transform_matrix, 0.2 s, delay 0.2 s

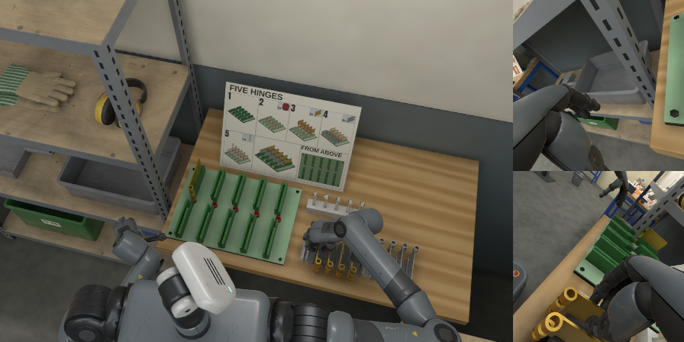R 406 -254 79, -1 0 -100, 16 99 0, 13, tips 17 32 123, 25 62 124, 6 62 125, -13 41 66. L 385 295 56, 0 0 -100, -82 -57 0, 96, tips 17 13 122, 29 -106 123, 6 -107 125, -18 -107 121. Base. Camera -193 -179 1537, 50 8 -86, 11 -99 -3
right matrix: -0.987 0.161 -0.005 0.406 0.161 0.987 0.004 -0.254 0.006 0.003 -1.000 0.079; gripper: 0.013; thumb: 0.017 0.032 0.123; index: 0.025 0.062 0.124; middle: 0.006 0.062 0.125; ring: -0.013 0.041 0.066
left matrix: 0.569 -0.822 -0.003 0.385 -0.822 -0.569 0.003 0.295 -0.004 0.001 -1.000 0.056; gripper: 0.096; thumb: 0.017 0.013 0.122; index: 0.029 -0.106 0.123; middle: 0.006 -0.107 0.125; ring: -0.018 -0.107 0.121
base: 0.000 0.000 0.000

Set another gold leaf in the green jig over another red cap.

right matrix: -0.987 0.161 -0.003 0.406 0.161 0.987 0.003 -0.255 0.004 0.003 -1.000 0.079; gripper: 0.005; thumb: 0.017 0.036 0.123; index: 0.025 0.058 0.124; middle: 0.006 0.057 0.125
left matrix: 0.569 -0.822 -0.003 0.385 -0.822 -0.569 0.003 0.294 -0.004 0.001 -1.000 0.056
